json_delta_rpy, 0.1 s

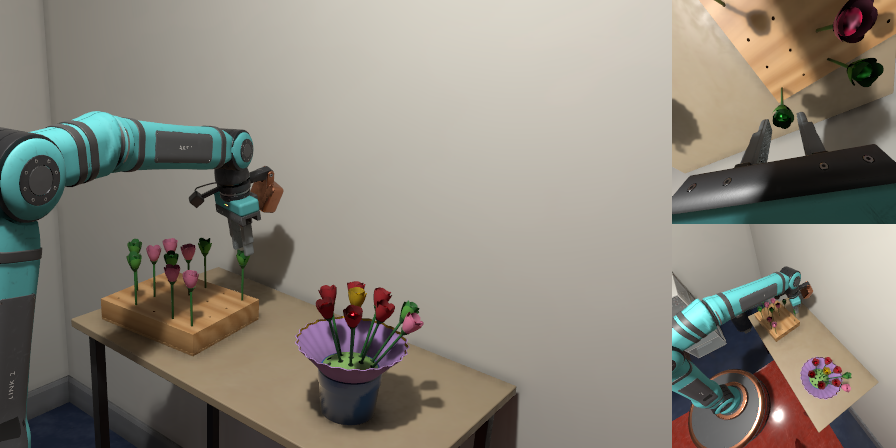R 751 -52 179, 15 -9 -99, 50 87 0, 36. Base. Camera -539 -761 735, 88 34 -32, 38 -93 6

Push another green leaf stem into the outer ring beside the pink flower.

{"arm": {"position": {"x": 0.2, "y": 0.0, "z": -3.3}}}
